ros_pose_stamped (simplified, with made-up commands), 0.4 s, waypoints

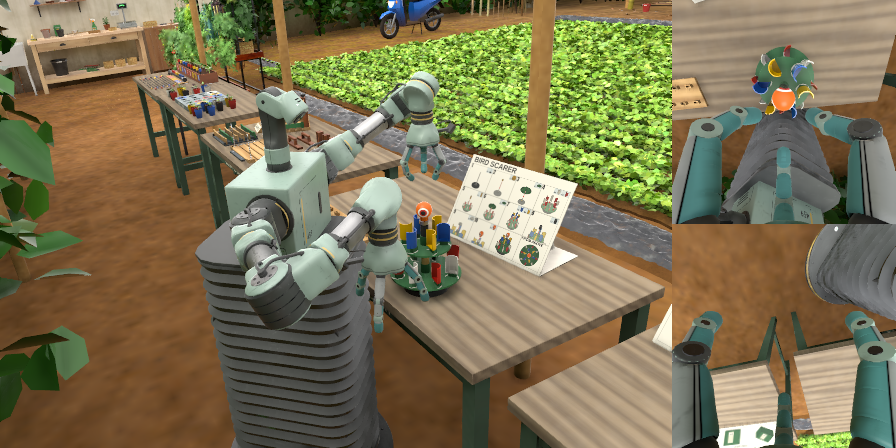R 368 -291 277, 1 0 -100, -1 100 0, 142, tips 0 -82 147, 71 41 147, -71 41 147. L 355 237 370, 0 2 -100, 93 -37 -1, 58, tips 0 36 146, 32 -19 146, -32 -19 147. Base. Camera 630 -1276 942, -31 85 -42, 95 30 -9
right_pose: {position: {x: 0.3680, y: -0.2910, z: 0.2774}, orientation: {x: -0.004, y: 1.000, z: -0.001, w: 0.004}}
right_gripper: {position: 0.1421}
right_thumb: {thumb_x: 0.0000, thumb_y: -0.0818, thumb_z: 0.1467}
right_index: {index_x: 0.0707, index_y: 0.0408, index_z: 0.1467}
right_middle: {middle_x: -0.0707, middle_y: 0.0408, middle_z: 0.1467}
left_pose: {position: {x: 0.3547, y: 0.2374, z: 0.3700}, orientation: {x: -0.827, y: -0.562, z: -0.004, w: 0.006}}
left_gripper: {position: 0.0578}
left_thumb: {thumb_x: 0.0000, thumb_y: 0.0365, thumb_z: 0.1462}
left_index: {index_x: 0.0321, index_y: -0.0185, index_z: 0.1461}
left_middle: {middle_x: -0.0320, middle_y: -0.0190, middle_z: 0.1465}
base: {forward: 0.0000, left: 0.0000, turn_left: 0.000}

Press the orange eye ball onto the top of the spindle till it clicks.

right_pose: {position: {x: 0.3685, y: -0.2909, z: 0.2772}, orientation: {x: 0.000, y: 1.000, z: 0.001, w: -0.001}}
left_pose: {position: {x: 0.3549, y: 0.2371, z: 0.3747}, orientation: {x: -0.827, y: -0.562, z: -0.004, w: 0.007}}
left_gripper: {position: 0.0590}
left_thumb: {thumb_x: 0.0000, thumb_y: 0.0362, thumb_z: 0.1457}
left_index: {index_x: 0.0327, index_y: -0.0185, index_z: 0.1461}
left_middle: {middle_x: -0.0328, middle_y: -0.0191, middle_z: 0.1459}
base: {forward: 0.0006, left: -0.0004, turn_left: 0.000}
